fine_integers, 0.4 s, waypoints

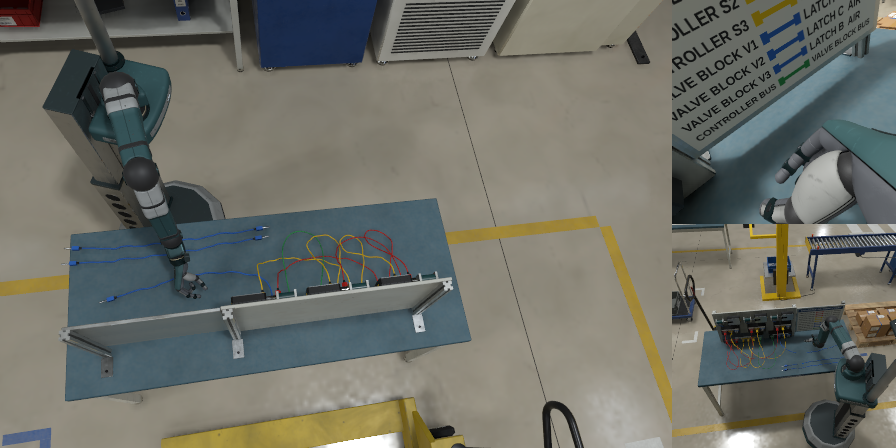R 400 -476 961, 81 -15 -57, -44 -80 -41, 11, tips 15 29 125, 16 65 125, 6 43 75. Base. Camera 773 -864 2802, 3 38 -92, 98 19 11
40041,-47642,96126,-24909,9188,-13712,1055,1529,2873,12457,1561,6519,12540,610,4337,7452,0,0,0

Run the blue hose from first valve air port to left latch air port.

32628,-49471,96119,-29115,5578,-10918,1013,1511,2849,12458,1543,6567,12536,574,4402,7463,-1,0,0
